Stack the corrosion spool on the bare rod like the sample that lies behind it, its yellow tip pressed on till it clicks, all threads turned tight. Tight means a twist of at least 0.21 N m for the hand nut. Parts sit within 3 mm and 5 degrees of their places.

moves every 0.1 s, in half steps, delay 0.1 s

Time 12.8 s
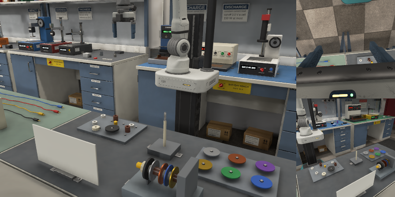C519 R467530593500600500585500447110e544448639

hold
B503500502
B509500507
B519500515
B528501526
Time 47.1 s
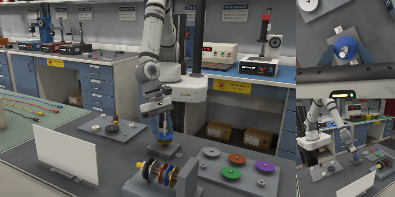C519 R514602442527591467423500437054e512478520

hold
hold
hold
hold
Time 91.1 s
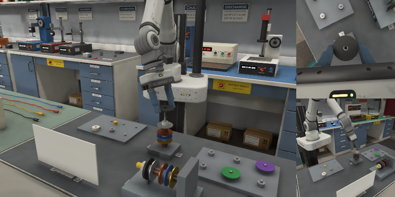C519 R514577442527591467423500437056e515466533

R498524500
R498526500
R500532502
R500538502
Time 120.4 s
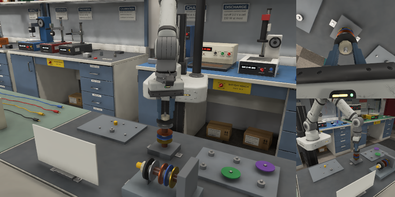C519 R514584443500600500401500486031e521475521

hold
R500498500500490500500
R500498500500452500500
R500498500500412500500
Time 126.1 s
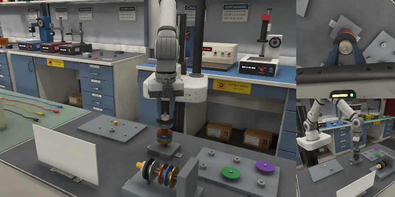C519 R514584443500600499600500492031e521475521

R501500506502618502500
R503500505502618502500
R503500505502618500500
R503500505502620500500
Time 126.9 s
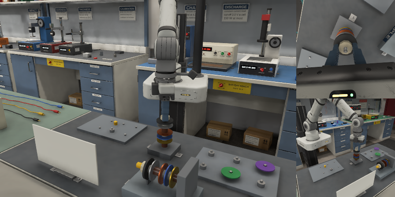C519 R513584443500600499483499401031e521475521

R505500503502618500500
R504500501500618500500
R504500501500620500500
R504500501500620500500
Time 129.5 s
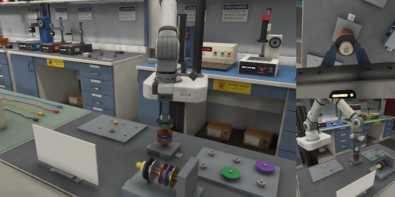C519 R514584443500600500506500400043e521475521

R500500500500458500500
hold
hold
hold
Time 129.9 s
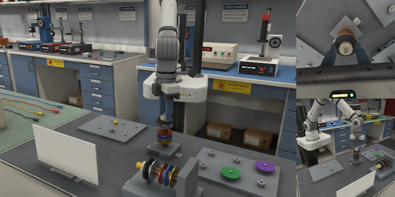C519 R514584443500600500533500406043e521475521

R500500500500500500460
R500500500500500500460
R500500500500500500460
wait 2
R500498502500500500464
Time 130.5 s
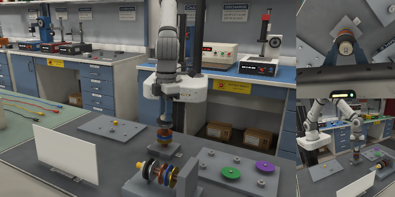C519 R514584443500600500533500406030e521475521

hold
hold
R500498502500520500500
R500498502500554500500
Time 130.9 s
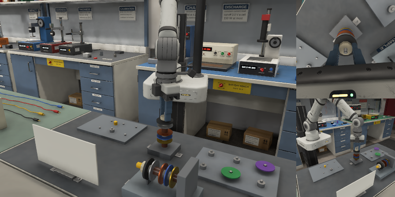C519 R514584443500600500530500404029e521475521

R500498502500580500500
R500498502500590500500
R500498502500592500500
R500498502500594500500
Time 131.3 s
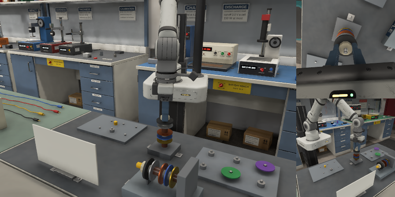C519 R514584443500600500473500404029e521475521

R501498504500574500500
R501498504500542500500
hold
hold
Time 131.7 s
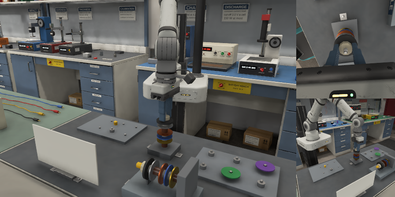C519 R514584443500600500443500418029e521475521

hold
R501498504500530500500
R501498504500552500500
R501498504500546500500
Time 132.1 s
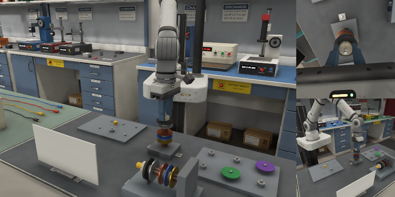C519 R514584443500600500431500428029e521475521

hold
hold
hold
R501498504500504500510
hold
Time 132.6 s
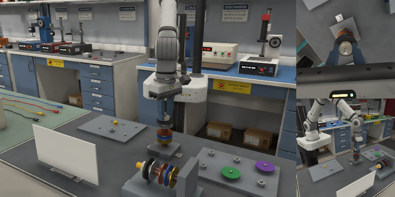C519 R514584443500600500425500434029e521475521

hold
hold
R500492500
R500476500
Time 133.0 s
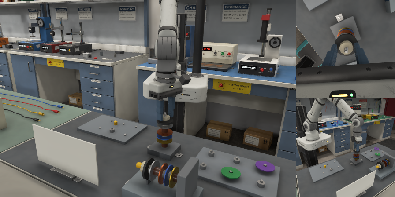C519 R514584443500600500424500435039e521475521

R492464510
R475462526
R456482544
R441514560
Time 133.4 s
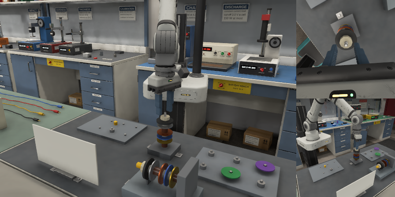C519 R511578447500600500424500435039e520470527

R433542570502500500500
R429552571
R430552572
R432552572
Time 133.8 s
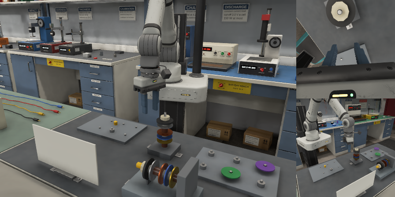C519 R497586460500600500424500435039e513468530

R432552572
R429552571
R430550572
R428544573
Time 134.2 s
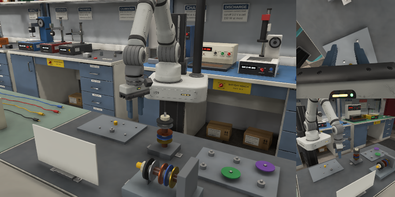C519 R483597474500600500424500435039e504469533

R428536575
R428528573
R438520565
R455512547
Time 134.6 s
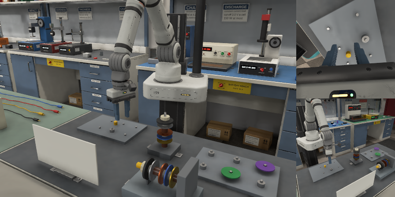C519 R468604489500600500424500435039e495470536

R473504526
hold
R497500503
hold
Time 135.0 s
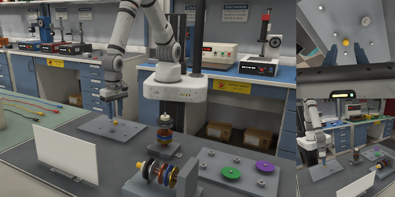C519 R464605494500600500424500435039e493469538

hold
R502516500500500500491
R502532498
R502540498
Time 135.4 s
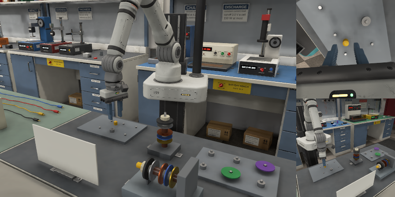C519 R464608494500600500424500435030e492471536

R500532498
R500518502
R500506500
hold
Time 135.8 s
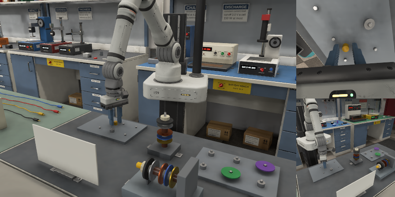C519 R464612494500600500424500435030e490474533

hold
R500500500500500500470
hold
hold
hold
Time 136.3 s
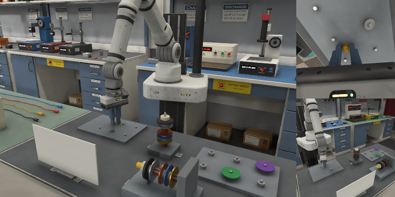C519 R464613494500600500424500435016e490474533

hold
hold
R500490502
R500476502
R507454494
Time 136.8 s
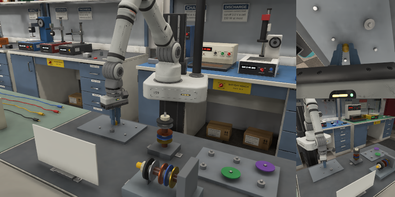C519 R464611494500600500424500435015e491473534

R517432482
R533426464
R552434446
R565446433
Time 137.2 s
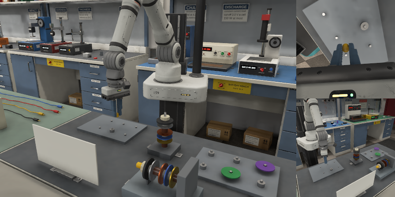C519 R468599489500600500424500435015e499467539

R570450428
R570450428
R570450428
R570452428
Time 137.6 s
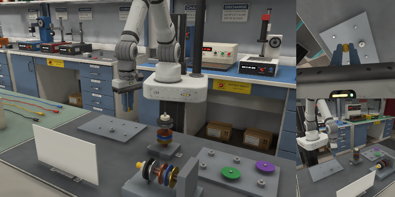C519 R482588475500600500424500435015e508465537

R570454428
R570454428
R570452428
R570458428
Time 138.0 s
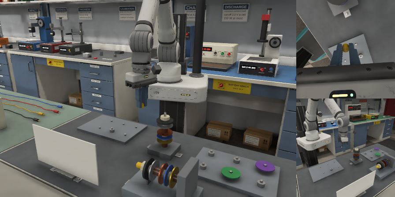C519 R497579460500600500424500435015e515466533

R570470428
R562484435
R547494453
R527500474
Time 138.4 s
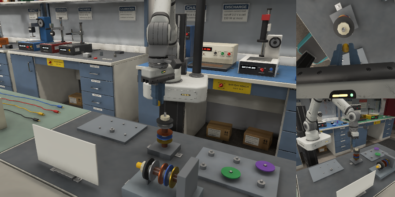C519 R510573446500600501424500435015e521470527

R510502490
hold
hold
hold
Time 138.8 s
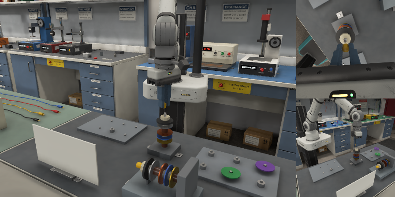C519 R513573444500600500424500435015e521471526

R503510497
R507520494
R507526494
R504524499
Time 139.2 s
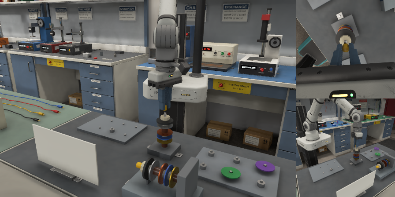C519 R513577443500600500424500435015e521472524

R500520502
R500520502
R498518500
R498518502
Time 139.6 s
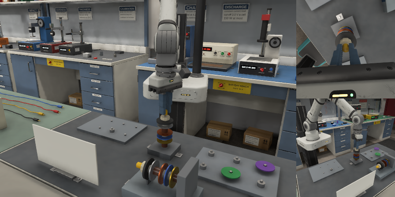C519 R514579443500600500424500435015e521473523

R498524502
R500528502
R498528502
R498526502
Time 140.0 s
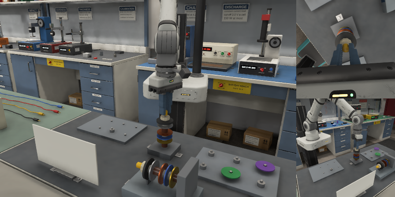C519 R514580443500600499424499435015e521474522

R498516502
R498508502
R498506502
hold
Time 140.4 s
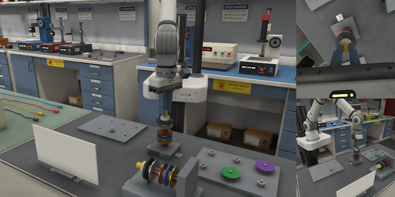C519 R514580443500600500424500435015e521474523

hold
R498498502
R498494502
R498492502
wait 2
R498492502500500500540
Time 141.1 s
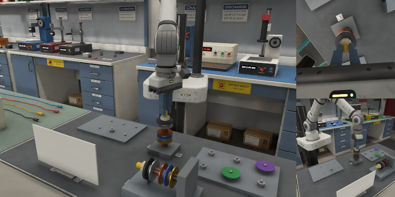C519 R514580443500600500424500435015e521473523

R498492502500500500540
R498494502500500500540
R500500500500500502533
hold
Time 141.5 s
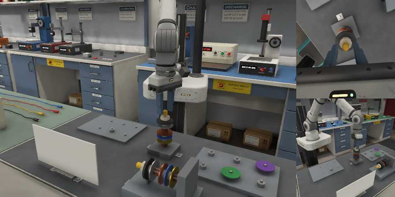C519 R513579443500600500424500435045e521473523

R502500500500500500500
R500498500
hold
R500490502
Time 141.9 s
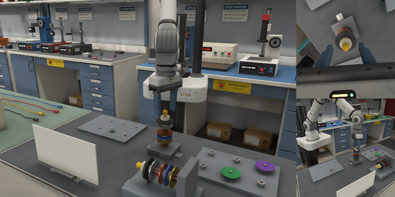C519 R514579443500600500424500435060e521473523

R500474502
R501446504
R500420510
R502406528
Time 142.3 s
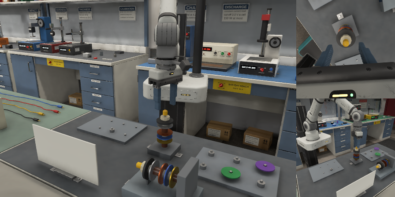C519 R514569444500600500424500435060e522469527

R505406550
R507420560
R505442550
R502468530
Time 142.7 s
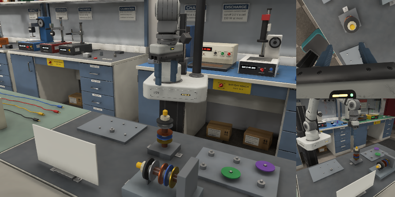C519 R515553454500600499424499435060e523461541

R501488512
hold
hold
hold
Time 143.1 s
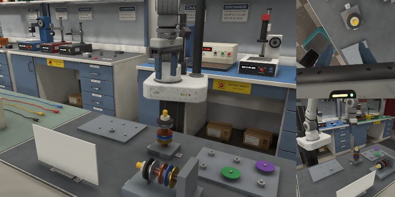C519 R515551456500600500424500435060e523460542

hold
hold
hold
hold
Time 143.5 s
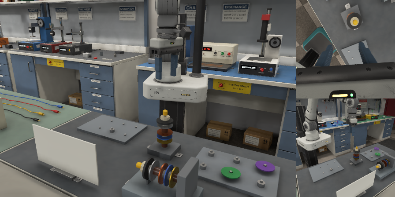C519 R515551456500600500424500435060e523460542

hold
hold
hold
hold
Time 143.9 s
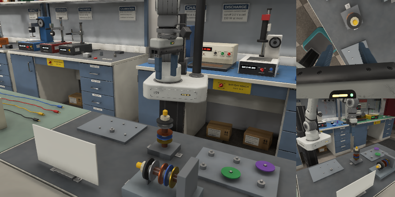C519 R515551456500600500424500435060e523460542

done
